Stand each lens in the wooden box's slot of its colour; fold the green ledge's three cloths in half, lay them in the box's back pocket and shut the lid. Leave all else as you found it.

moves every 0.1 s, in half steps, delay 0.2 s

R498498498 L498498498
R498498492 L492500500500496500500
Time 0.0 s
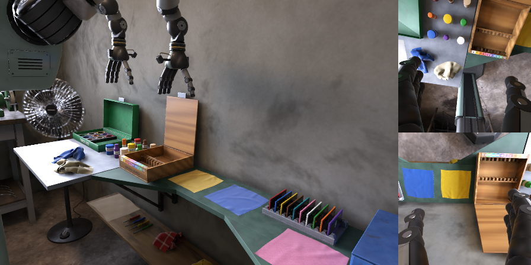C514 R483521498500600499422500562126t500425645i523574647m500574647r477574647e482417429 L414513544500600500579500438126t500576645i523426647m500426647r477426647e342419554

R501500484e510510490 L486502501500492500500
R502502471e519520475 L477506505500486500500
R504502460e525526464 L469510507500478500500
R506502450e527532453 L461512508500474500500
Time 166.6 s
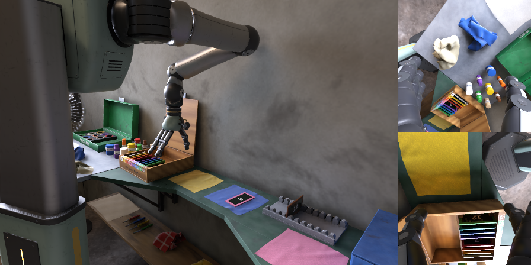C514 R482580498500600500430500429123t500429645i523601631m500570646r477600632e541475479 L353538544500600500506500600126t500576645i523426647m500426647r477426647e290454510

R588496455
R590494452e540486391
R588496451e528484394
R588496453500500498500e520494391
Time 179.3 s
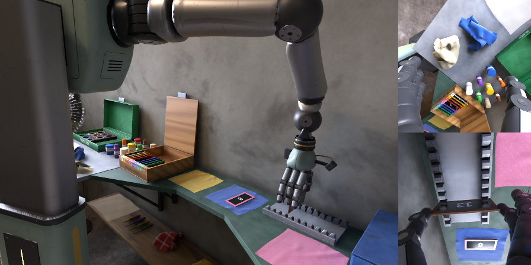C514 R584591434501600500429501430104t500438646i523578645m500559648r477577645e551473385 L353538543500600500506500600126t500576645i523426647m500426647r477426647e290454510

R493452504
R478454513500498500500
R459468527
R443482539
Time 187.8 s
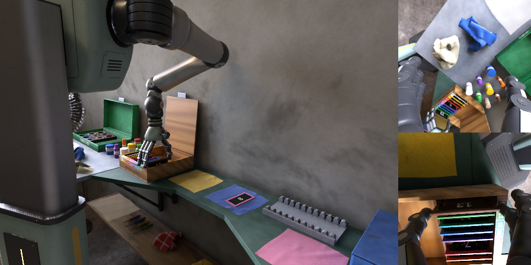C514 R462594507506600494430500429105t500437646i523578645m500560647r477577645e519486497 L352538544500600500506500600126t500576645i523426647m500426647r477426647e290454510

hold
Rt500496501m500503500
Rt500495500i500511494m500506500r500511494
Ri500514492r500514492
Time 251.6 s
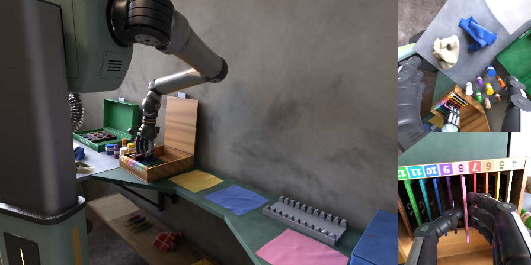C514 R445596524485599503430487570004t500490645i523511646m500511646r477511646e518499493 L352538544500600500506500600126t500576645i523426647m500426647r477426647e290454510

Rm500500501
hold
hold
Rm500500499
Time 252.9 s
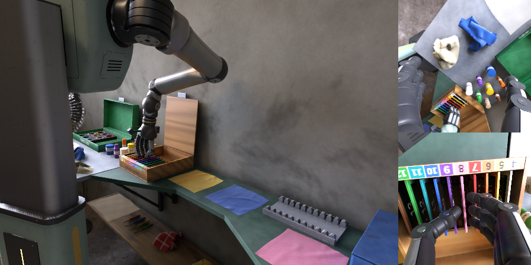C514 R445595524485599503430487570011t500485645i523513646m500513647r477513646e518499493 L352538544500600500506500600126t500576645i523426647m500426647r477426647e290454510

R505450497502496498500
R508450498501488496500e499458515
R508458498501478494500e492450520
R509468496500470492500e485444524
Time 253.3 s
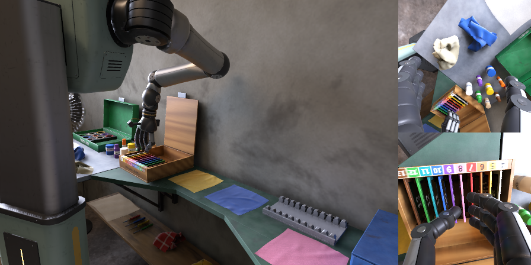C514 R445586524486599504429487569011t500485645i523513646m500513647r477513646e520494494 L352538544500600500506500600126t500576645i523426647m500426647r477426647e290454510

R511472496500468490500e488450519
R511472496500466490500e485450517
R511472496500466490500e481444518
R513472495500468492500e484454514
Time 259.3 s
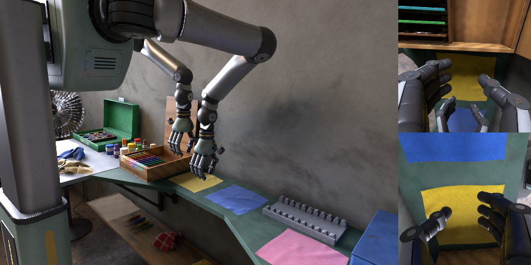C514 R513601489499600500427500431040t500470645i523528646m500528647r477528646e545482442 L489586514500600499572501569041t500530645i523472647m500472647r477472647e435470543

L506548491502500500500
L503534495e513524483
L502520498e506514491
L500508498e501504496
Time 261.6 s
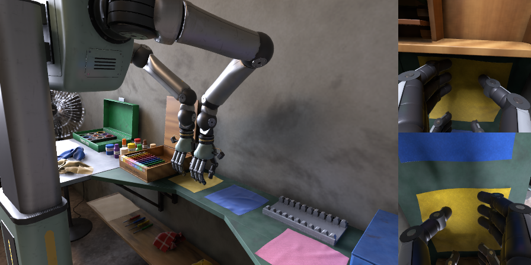C514 R513606489500600500428500430040t500470645i523528646m500528647r477528646e544485443 L492606512500600500572500569041t500530645i523472647m500472647r477472647e440487536

R498508498 L498508498
R498502500
hold
hold
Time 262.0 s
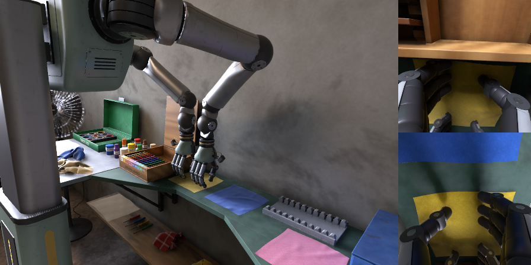C514 R513609489500600500429500430040t500470645i523528646m500528647r477528646e544487443 L492609512500600500572500569041t500530645i523472647m500472647r477472647e439489536

hold
L498500500
R498500498 L498502500
R498502498 L498504498
L498506498
hold
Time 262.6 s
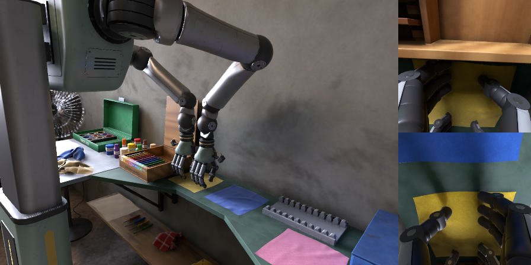C514 R513609489500600500429501430040t500470645i523528646m500528647r477528646e543487443 L492609512500600500572500569041t500530645i523472646m500472646r477472646e439489536

R498502500 L498504498
hold
Lm500499500r500499500
hold
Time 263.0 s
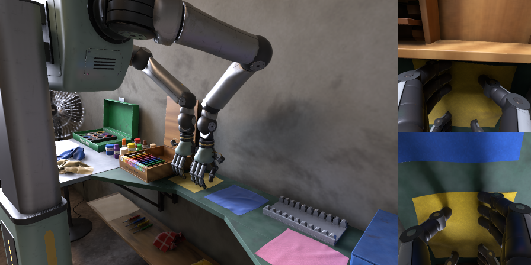C514 R513609489500600500429500430040t500470645i523528646m500528647r477528646e543488443 L492609512500600500572500569041t500530645i523472646m500472646r477472646e440489535

R500502498 Li500499501
Lm500499501
Lr500499501
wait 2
R498502500498500500500i500500501
Rm500501500 L498504498498500500500
R500502500498500502500
Lt500500501
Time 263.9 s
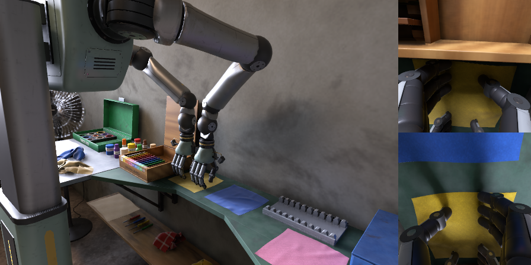C514 R513610489500600500429499430040t500470645i523528646m500528647r477528646e543488443 L492609512500600500572500569041t500530645i523472647m500472647r477472647e440489535

R498504498t500499500 L498506498500500500500
Lm500499500r500500499
R498502498m500499500
L498504498
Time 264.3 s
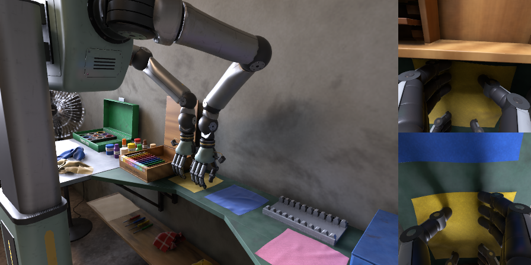C514 R513610489499600499429498430041t500471645i523529647m500529647r477528646e543488443 L492609512500600499572501570041t500530645i523471647m500471647r477471647e440490535

Ri500501500
hold
Lm500501500
hold
Rt500499501 Lt500501500
R498504498t500503500i500497500m500497500r500497500 Lt500496500i500504500m500504500r500502501
Rt500504500i500495500m500495500r500495500 Lt500495500i500506500m500506500r500504501
Rt500505500 L496506499
Rm500495500r500496500 Lt500494500m500506500r500505500
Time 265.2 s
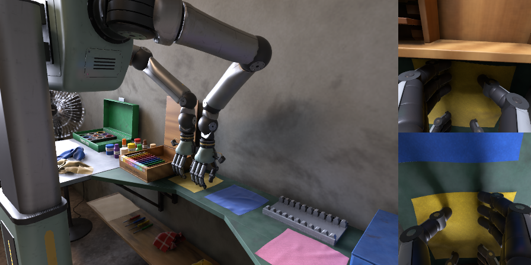C514 R513610489499600499429498430039t500471645i523528647m500527647r477527646e543488443 L492609512500600500572501570038t500529645i523471647m500473647r477472647e440490535

Rt500505500i500494500m500495500r500496500 Lt500499500i500502500m500506500r500506500
R498502498t500505500i500499500m500495500r500496500 L498506498i500502499m500506499r500506499
Rt500501500m500495500r500496500 Lt500499499m500506500r500506500
Rm500495500r500496500 Lm500505500r500506500
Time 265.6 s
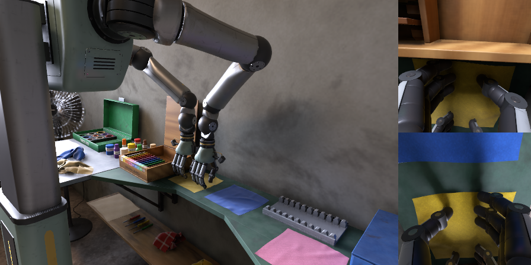C514 R513609489499600499429498430031t500473645i523528647m500521647r477522646e543488443 L492609512500600500572500570030t500528646i523472647m500480647r477478647e440489535

R498504498m500495500r500496500 L495504497i500501500m500505500
Rt500499500m500495500r500496500 Lm500505500r500506500
Rm500495500r500496500 Lt500499500m500506500r500506500
Rm500495500r500496500 L498506498m500506500r500506500
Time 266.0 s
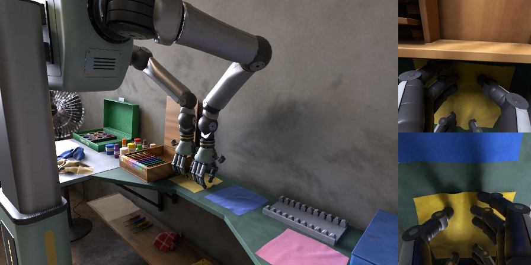C514 R513610489499600499429498430025t500473645i523528647m500516647r477518646e543488443 L492609512500600499572501570026t500528645i523473647m500485647r477483647e440490535

Rm500495500r500496500 Lm500506500r500507500
Rm500495500r500496500 L500506502m500504499r500502499
Rm500495500r500496500 Lt500496499i500503499r500503498
Rm500495500r500496500 L501504504t500493498i500505499m500504498r500505498
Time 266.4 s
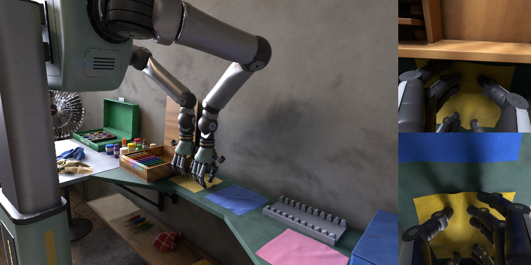C514 R513610489499600499429499430020t500473645i523527647m500510647r477513646e543488443 L491609511499600499572501569022t500528645i523473647m500488647r477486648e440490535

Rm500494500r500496500 L500504502t500491498i500505499m500506498
Rm500497500r500495500
Rm500499499r500495500 L500504502i500503499m500506498r500503499
Rr500495500 Lt500496500i500503500m500506499
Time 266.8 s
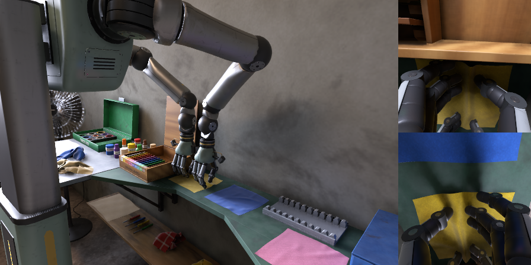C514 R513609489499600499429498430017t500472645i523527647m500507647r477509646e543488443 L492609511499600499572501569015t500522643i523477646m500489646r477491646e440490535

Rr500495500 L500504502t500497500i500503500r500503500
Rr500495500 Lr500502500
Rt500502500i500498500m500499500r500500499 Lt500497500i500503500m500506499r500503500
Rt500505499i500496499m500498499r500499499 Lm500507499
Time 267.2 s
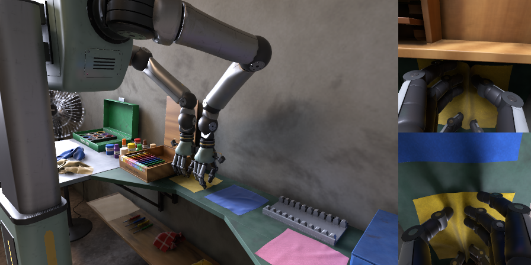C514 R513610489499600499429498430016t500473645i523528647m500507646r477504647e543488443 L492609511499600499572502569009t500518643i523480646m500491646r477493645e440490535

Rt500509498i500494499m500496499r500498499 Li500503500r500503500
Rr500498499 Lt500498500m500508499
Rm500497499r500498499 L501506504t500497499i500503499
Rt500505498i500495499m500497499r500498499 Li500502500m500508498r500502500
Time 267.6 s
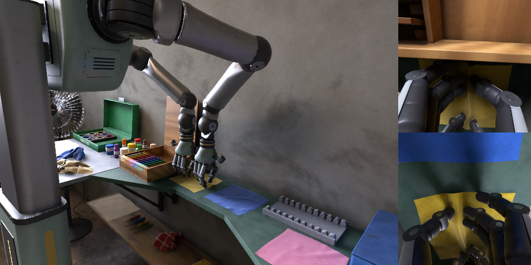C514 R513610489499600499429498430010t500477644i523525646m500504646r477502646e543488443 L492609511499600499572502569006t500516643i523483646m500492647r477496645e440490535

Rt500504499r500498499 Li500502500m500508498r500502500
Rm500498500r500498500 Lt500498500m500508498
Ri500496500m500498500r500498500 Lr500502500
Li500501500m500509498
Rt500504499i500494499m500497499r500497499 Lt500496499i500503499m500510497r500503499
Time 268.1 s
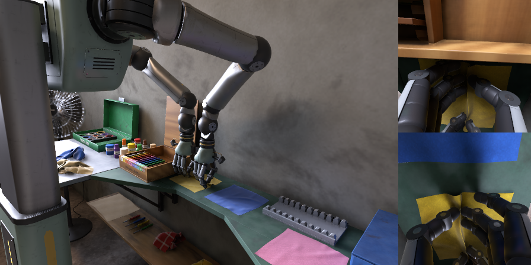C514 R513610489499600499429498430000t500484642i523523646m500501645r477499645e543488443 L491609511499600498572502569002t500513642i523485646m500493647r477499645e440490535

Rt500512496i500490498m500493497r500493497 L503504505t500489495i500507498m500514495r500507497
Rt500518492i500487496m500489495r500490495 Lt500483491i500511496m500518493r500510495
Rt500518492i500488497r500491496 L500502502t500483492r500509496
Rt500517492i500492498m500486494 Li500507498m500516493r500507497
Ri500495499
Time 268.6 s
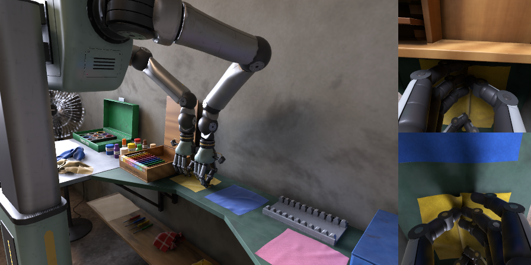C514 R513610489499600499429498430000t500486642i523516644m500501646r477494643e543488443 L492609512499600499572502569000t500507640i523491644m500497646r477504643e440490535

R498500498t500511495r500499500 L498502500t500488494
Ri500498500m500485493 Li500502500r500502500
Rt500511495 Lr500502500
Ri500499500 Lt500488494
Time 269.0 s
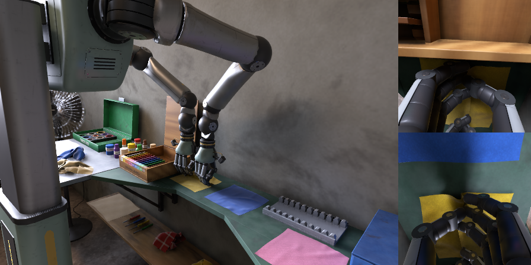C514 R514610489499600499429498430000t500494639i523507642m500502647r477488640e543488443 L492609512500600499572501570000t500504640i523498642m500495648r477510641e440490535

Ri500499500
R495500497t500511495 Li500501500
Ri500499500 L496502499
hold
Rt500511495i500499500
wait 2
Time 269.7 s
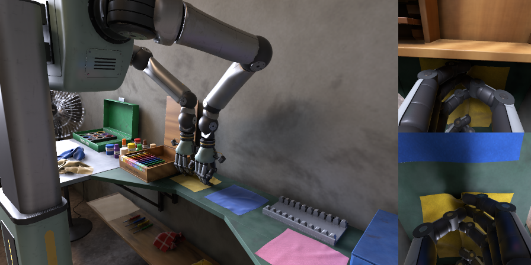C514 R514609489499600499429498430000t500495640i523505642m500503648r477488641e543488443 L492609512500600499572501570000t500504640i523500642m500495648r477512641e440489535

R497498497t500509496i500501501m500485493r500501501 L496498499t500490495i500499500m500517492r500499500
R497494497t500507497i500502501m500486493r500502501 L496494499t500492496i500498501m500516493r500498501
R498486498t500506498r500503502 L498488498t500494497i500497501m500516493r500497501
R498480500t500505498m500486494r500503501 L498482498m500515493
R498478500t500505498i500502501m500487494 L496478499t500495498i500498501r500498501
R496476499t500505498 L496476501t500495498r500498501
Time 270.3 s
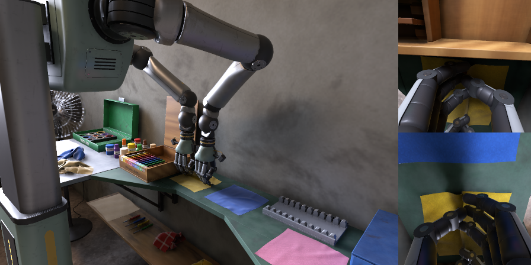C514 R514608489499600499429498430000t500494640i523506643m500504648r477490642e544487443 L492607512500600499572501569000t500504640i523498643m500494649r477510641e439489536

R498480498t500504499r500501501 L498480500t500496498i500499501m500514494
R498490500t500504498 Lt500495498m500510494r500495501
Rt500504498m500491494r500505501 Lr500495501
R498498498m500492495 Lt500495498
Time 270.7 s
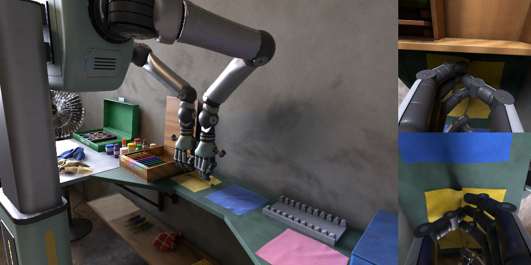C514 R513603489499600499429498430000t500494641i523508644m500504648r477492643e545484442 L492603512500600499572501570000t500504641i523496643m500494649r477508642e439486537

Rt500498500i500505501m500499497r500511502 Lt500501500i500496501m500505496r500493502
Rt500480504i500520503m500517500r500528505 L496498499t500515503i500484503m500491499r500479504
Rt500465505i500529503m500531500r500539504 Lt500524505i500478503m500478500r500467504
Rt500467505i500532502m500535500r500540502 Lt500529504i500475502m500473500r500472502
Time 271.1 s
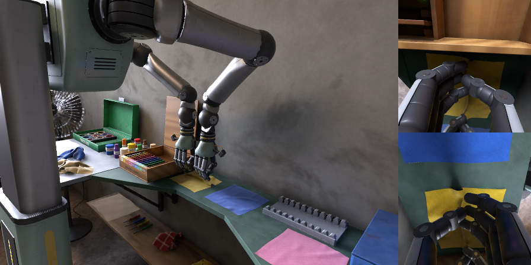C514 R513603489499600499429498430000t500494640i523510644m500506648r477499644e545484442 L492603512499600499572501570000t500504641i523495644m500493648r477502644e439486537

Rt500471501m500526499 Li500482500m500480499
Ri500513499m500516498r500517498 Li500489500r500488500
Rt500490499m500508499r500508499 Lt500507500m500496499r500493500
hold
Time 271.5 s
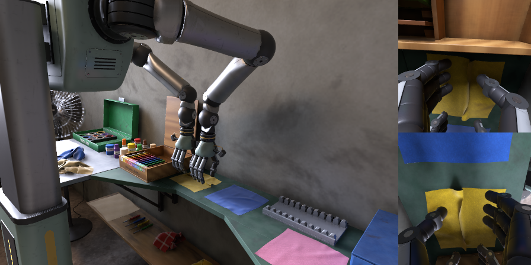C514 R513603489499600499429498430062t500460646i523542647m500540647r477539647e545484442 L492603512500600499572501570044t500531645i523470647m500469647r477472647e439485537

Rr500502500
L498498498
R496498499
R495498497 L497498497
R493498495 L495498497
